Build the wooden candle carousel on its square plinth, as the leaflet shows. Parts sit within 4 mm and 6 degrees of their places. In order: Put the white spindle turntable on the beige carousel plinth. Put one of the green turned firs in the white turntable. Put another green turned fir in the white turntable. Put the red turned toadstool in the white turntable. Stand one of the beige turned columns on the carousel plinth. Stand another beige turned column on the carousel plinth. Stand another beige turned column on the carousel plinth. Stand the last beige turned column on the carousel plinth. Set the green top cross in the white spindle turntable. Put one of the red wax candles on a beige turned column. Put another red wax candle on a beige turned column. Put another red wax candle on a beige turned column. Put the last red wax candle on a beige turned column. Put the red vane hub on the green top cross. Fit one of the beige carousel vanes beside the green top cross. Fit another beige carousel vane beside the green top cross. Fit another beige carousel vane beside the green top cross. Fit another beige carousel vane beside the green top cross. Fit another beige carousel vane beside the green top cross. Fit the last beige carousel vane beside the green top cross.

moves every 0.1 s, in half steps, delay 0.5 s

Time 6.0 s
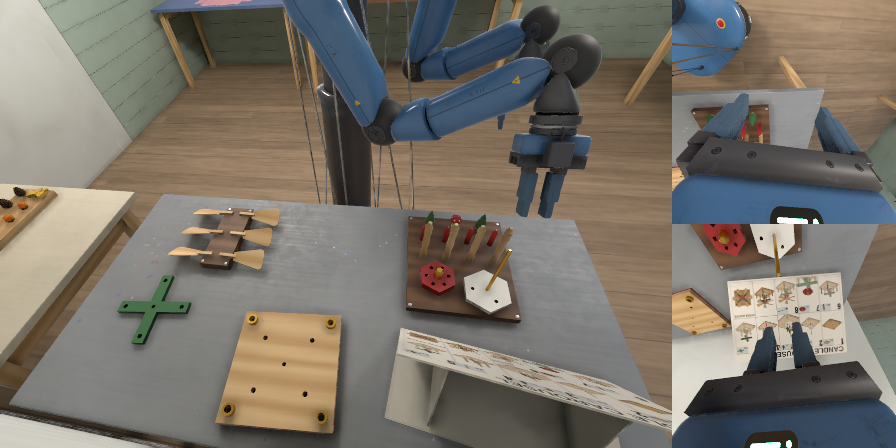C549 R575608340492587451599500484025e517595400 L613626435515598487594482471094e552605490

R501548502e498542501 L500546500e497540503
R501540502e500540500 L501540502e500540500
R500526500e506538498 L501528502e504542494
L500510500
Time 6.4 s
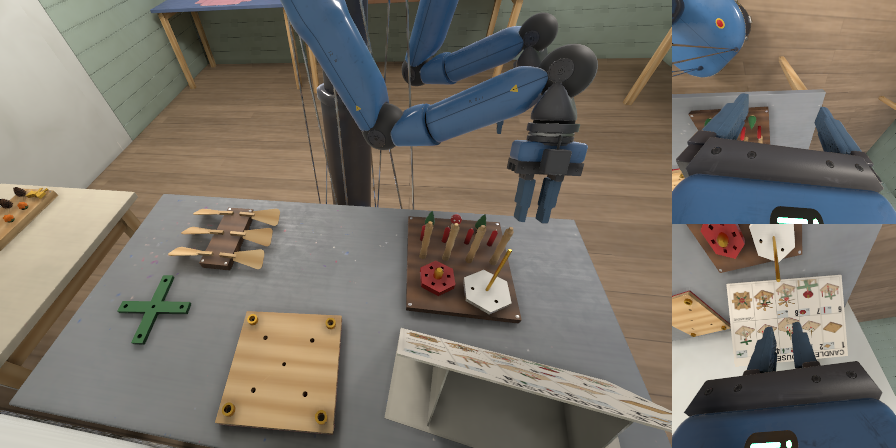C549 R575612340492587451599500484025e517598400 L613631435515598487594482471094e552608490

hold
hold
hold
hold
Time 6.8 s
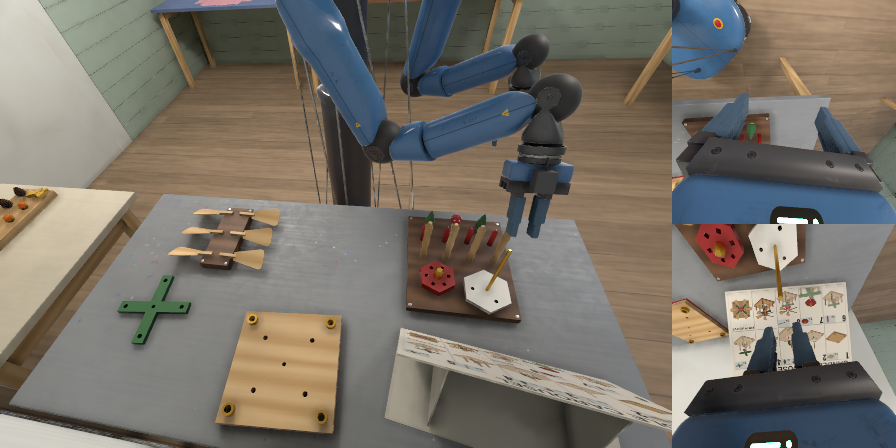C549 R575622340492587451599500484025e516607400 L613641435514598487594482471094e551617491

R501508502
R501516502
R502524499
R502528499
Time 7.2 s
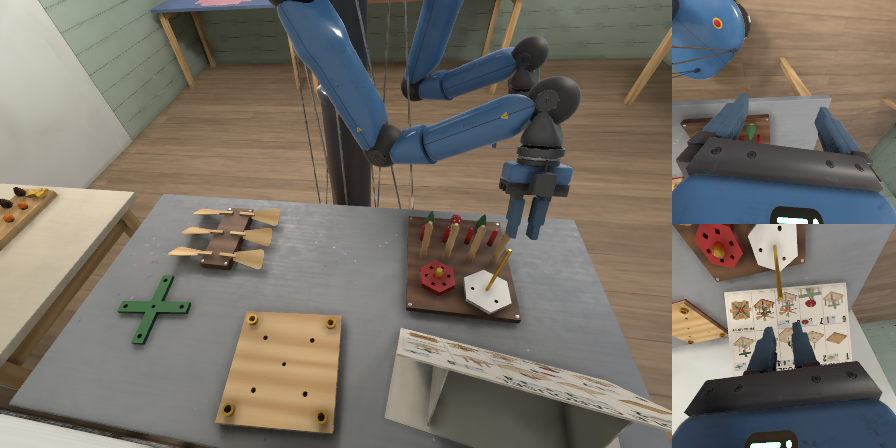C549 R575622340492587451599500484025e517610400 L613641435515598487594482471094e552620490

R501526502
R501520502
hold
R500502500
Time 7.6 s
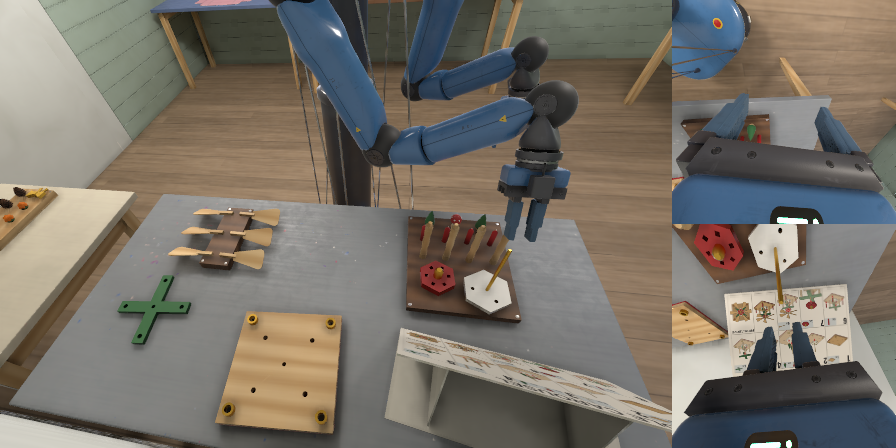C549 R575625340492587451599500484025e516610400 L613641435515598487594482471094e552620490

hold
hold
R498510501
R498520501
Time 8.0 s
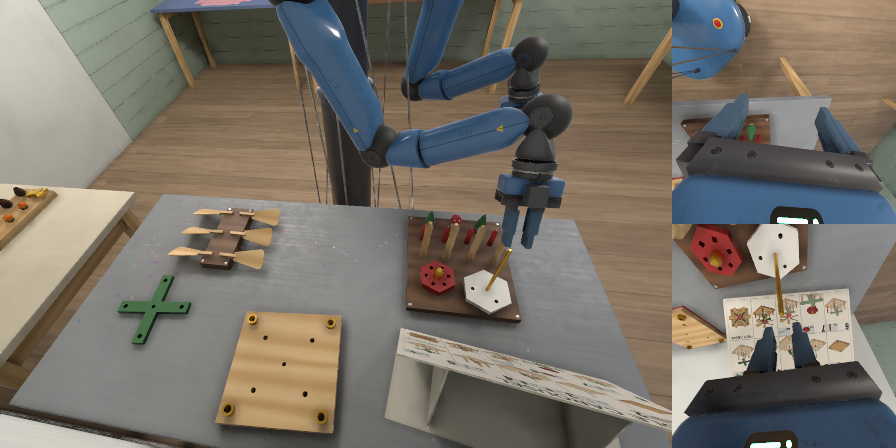C549 R576630340492587451599500484025e515611401 L613641435515598487594482471094e552620490

R500532500
R500538500
R500540500498500501500
R500536500
R500530500
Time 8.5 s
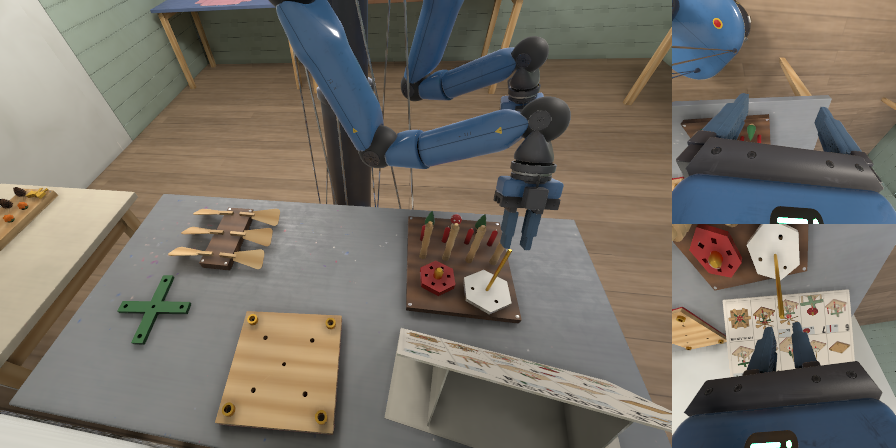C549 R575632340492587451599500484025e514611401 L613641435515598487594482471094e552620490

R500522500
R500512500
hold
hold
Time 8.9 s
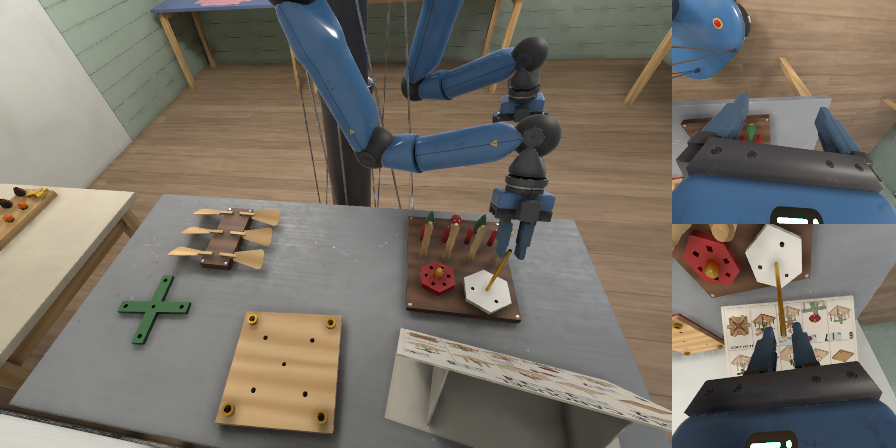C549 R575640340492586450599500484025e512613402 L613641435515598487594482471094e552620490

R498500501500500500475
hold
hold
hold
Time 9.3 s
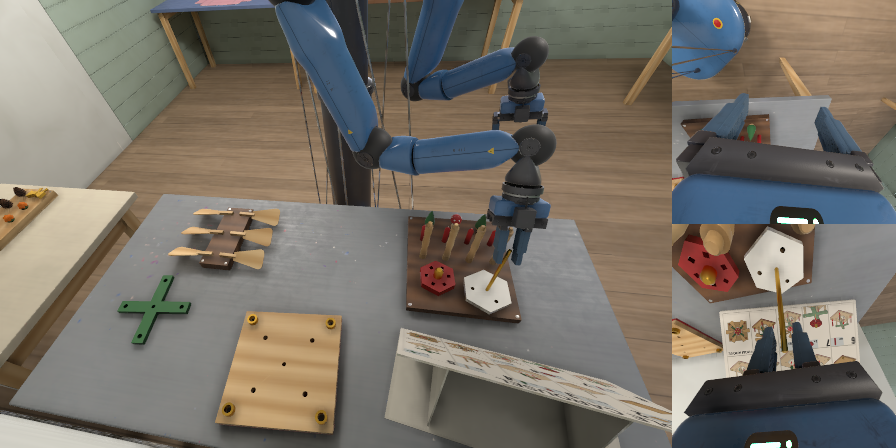C549 R576644340492586450599500484025e511613403 L613641435515598487594482471094e552620490

hold
hold
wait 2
R500488500
R500474500
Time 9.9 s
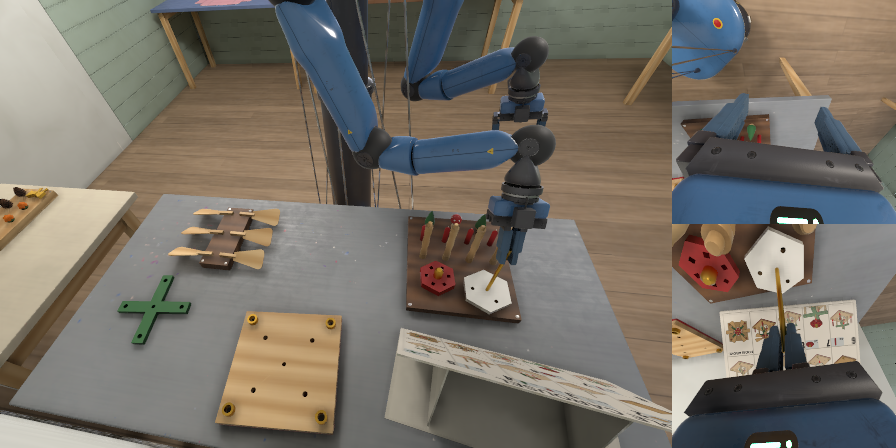C549 R575644340492586450599500484008e511613403 L613641435515598487594482471094e552620490

R500464500
R500454500
R500440500
R492432501
R455448504500498500500
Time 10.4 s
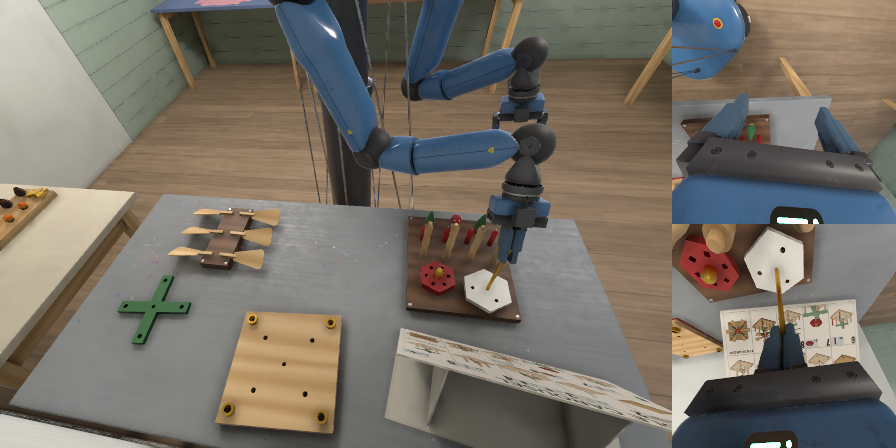C549 R575642340492586450599500484007e511613403 L613641435515598487594482471094e552620490

R417470505
R397486504500498500500
R392492501500498500500
R393498499
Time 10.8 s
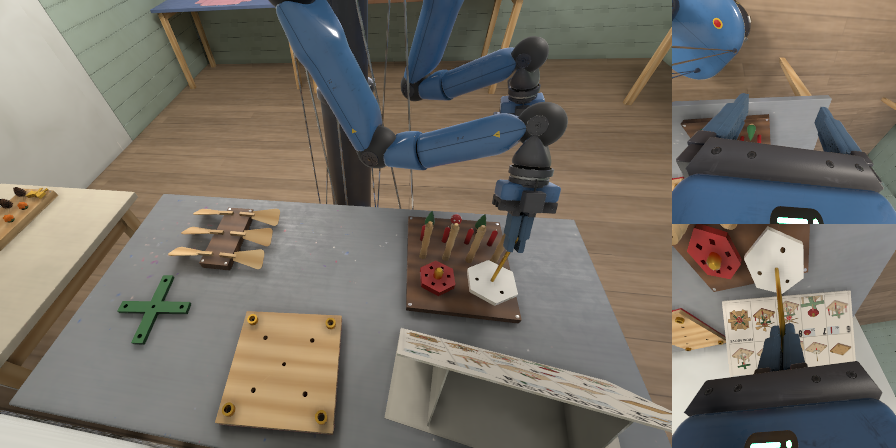C549 R575631340492586450599500484007e514612402 L613641435515598487594482471094e552620490

R393500499
R394502496499498503500
R395504494
R396504489
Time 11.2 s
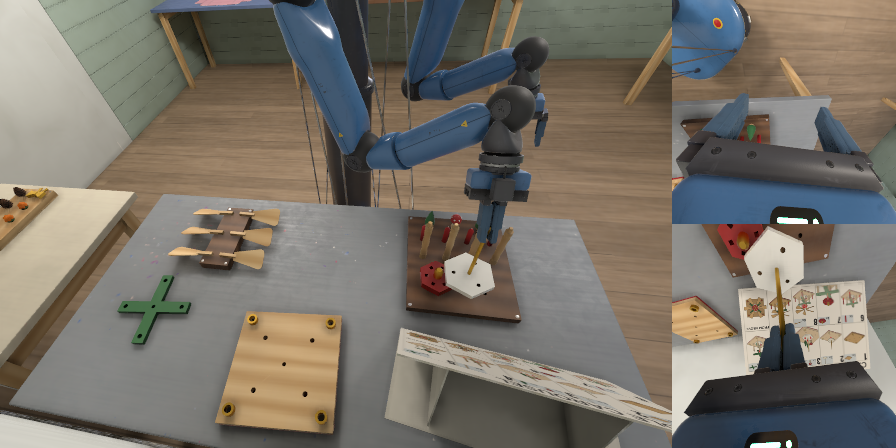C549 R558625340493586450599499486007e505616403 L613641435515598487594482471094e552620490

R396504483500500500500
R396504477
R398504471
R403506467501498502500
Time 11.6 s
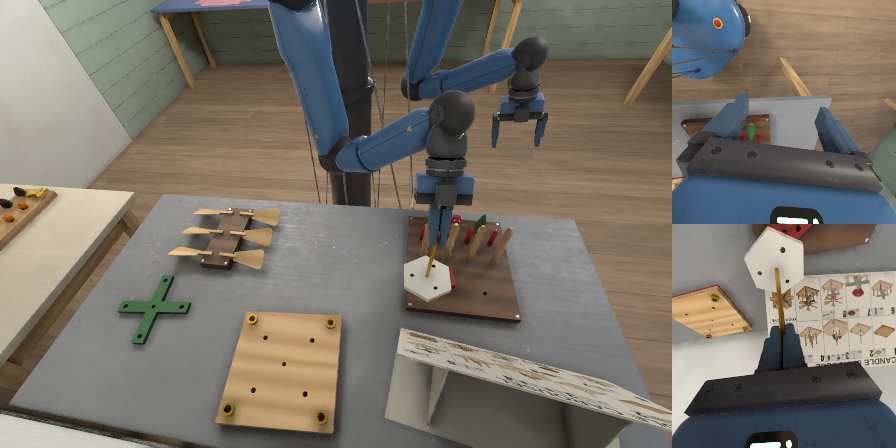C549 R531625339494586450599500487007e486621411 L613642435514598487594482471094e552620490

R403506463
R405506456
R406508452498500501500
R409508448498498501500
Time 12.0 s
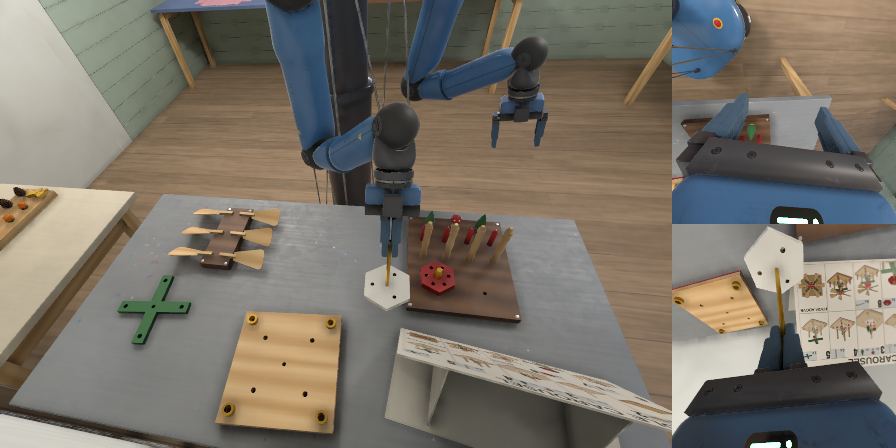C549 R509626334494586450599499488007e477622417 L613641435515598487594482471094e552620490

R412508445
R412512441
R414512440501498502500
R420512440
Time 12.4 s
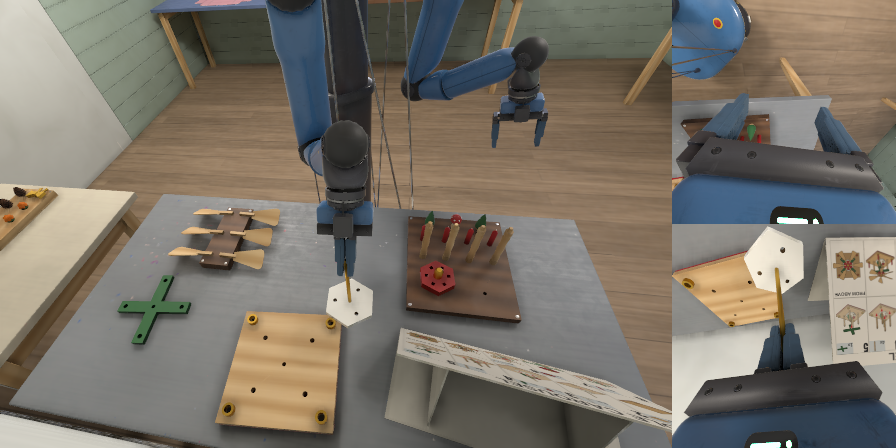C549 R488628324495587450599500489007e476622418 L613641435515598487594482471094e552620490

R428516443500498500500
R441518456
R459518468
R479520482
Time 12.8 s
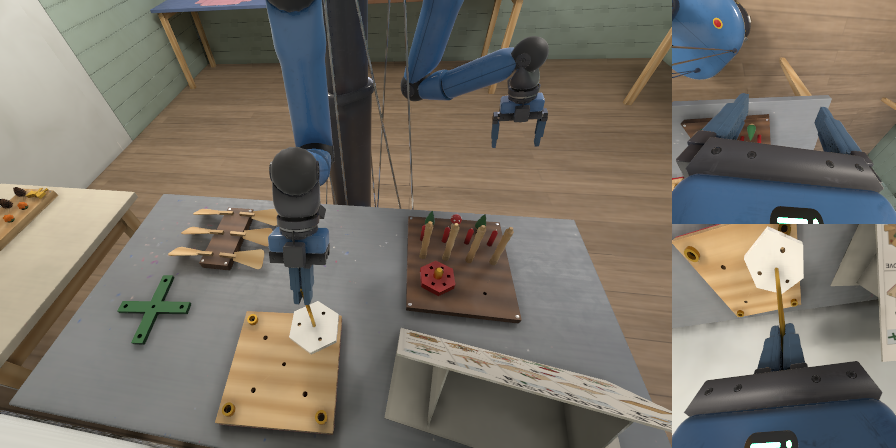C549 R469631311495587450600500491007e475622409 L613641435515598487594482471094e552620490

R493520494
R500514500
hold
hold
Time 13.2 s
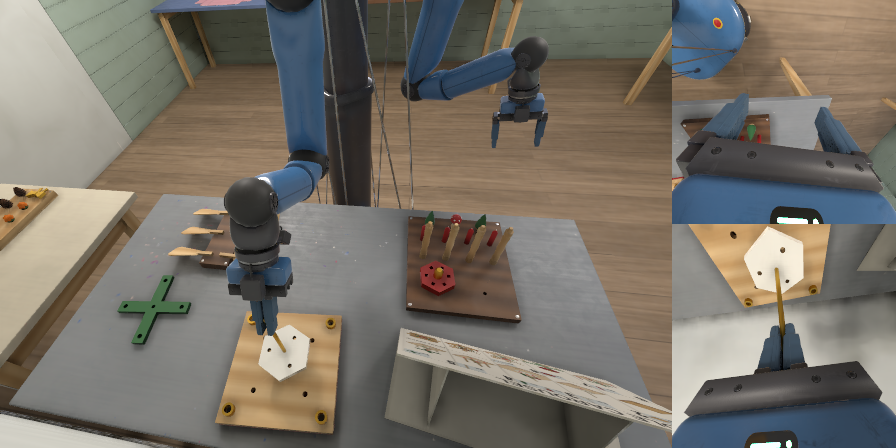C549 R456634302496587450600500492007e472620402 L613641435515598487594482471094e552620490

hold
R500500500
R503502501
R503502501
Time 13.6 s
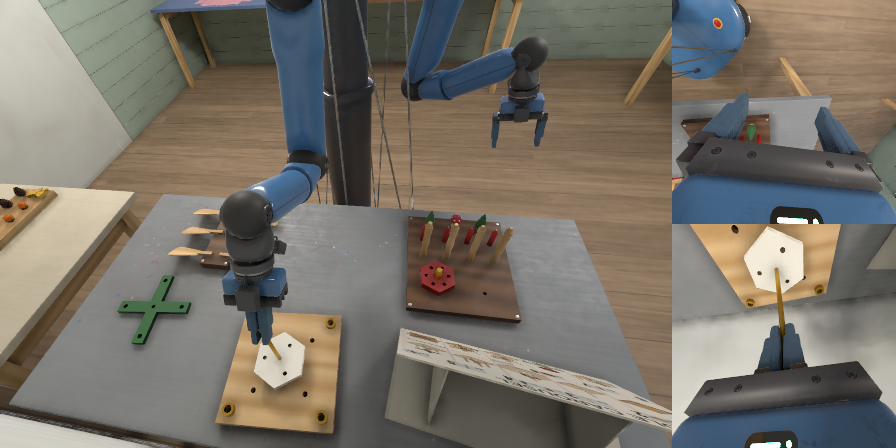C549 R455638300496587450600500492007e471620401 L613641435515598487594482471094e552620490

R500502500
R500508500
R500512500
R500508500
hold
